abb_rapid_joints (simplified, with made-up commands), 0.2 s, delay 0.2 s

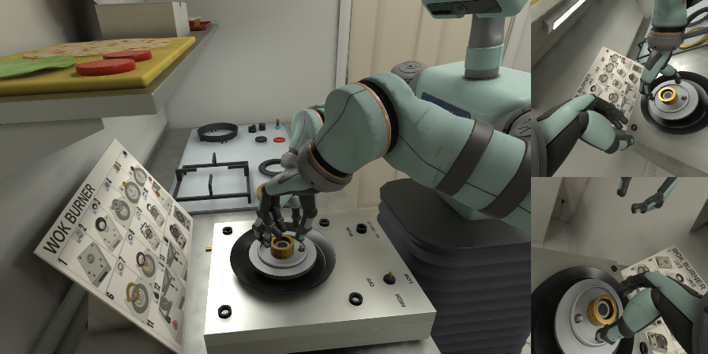R joints 84 6 -53 79 72 -98 74, 498 176 152, 1 0 -100, 82 57 1, 66, tips 12 0 105, 21 79 106, 5 78 105. L joints 62 86 -32 104 123 -84 25, 502 314 257, -1 0 -100, -82 58 1, 17, tips 12 -24 104, 19 -54 106, 6 -54 105. Torso joints 242. Base. Camera 556 680 537, -6 -88 -47, -100 9 -4
T_ROB_R: MoveAbsJ [84.3,5.8,-52.5,78.9,71.8,-98.0,74.1], v10, fine, tool0;
T_ROB_R: g_MoveTo 65.7;
T_ROB_R: Set_thumb [12.3,0.2,104.7];
T_ROB_R: Set_index [20.5,78.9,105.8];
T_ROB_R: Set_middle [5.0,78.1,104.9];
T_ROB_L: MoveAbsJ [62.0,86.2,-32.1,104.3,123.4,-84.3,24.7], v10, fine, tool0;
T_ROB_L: g_MoveTo 17.4;
T_ROB_L: Set_thumb [12.4,-23.9,104.5];
T_ROB_L: Set_index [19.5,-54.0,105.6];
T_ROB_L: Set_middle [5.8,-54.0,105.0];
Set_torso [242.2];
Set_base [0.0,0.0,0.0];

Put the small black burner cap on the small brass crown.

T_ROB_R: MoveAbsJ [78.0,20.7,-49.9,98.2,78.4,-106.4,80.8], v400, fine, tool0;
T_ROB_R: Set_thumb [12.3,0.4,104.7];
T_ROB_R: Set_index [20.5,79.3,105.8];
T_ROB_R: Set_middle [5.0,78.4,104.9];
T_ROB_L: MoveAbsJ [62.1,86.2,-32.1,104.3,123.4,-84.3,24.8], v10, fine, tool0;
T_ROB_L: g_MoveTo 17.2;
T_ROB_L: Set_thumb [12.4,-24.6,104.0];
T_ROB_L: Set_index [19.5,-54.2,105.7];
T_ROB_L: Set_middle [6.1,-53.7,104.6];
Set_base [0.1,-0.1,0.0];
